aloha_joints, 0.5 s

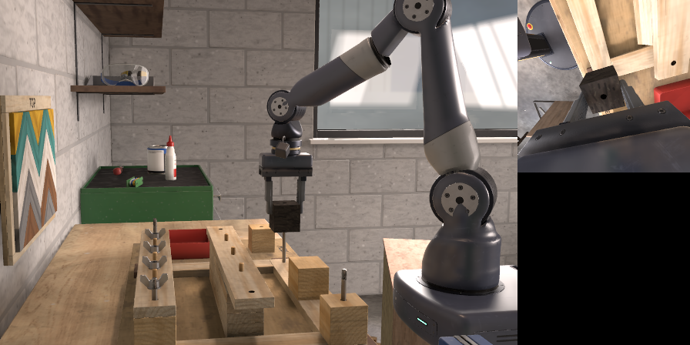R joints 35 19 100 0 61 -125, 365 -216 163, 1 -1 -100, 100 0 1, 57. Torso joints 545. Base. Camera 634 1034 403, -16 -98 -13, -99 17 1
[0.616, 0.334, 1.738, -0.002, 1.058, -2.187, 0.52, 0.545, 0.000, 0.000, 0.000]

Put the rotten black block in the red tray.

[0.625, 0.416, 1.485, -0.002, 1.230, -2.196, 0.40, 0.545, 0.000, 0.000, 0.000]
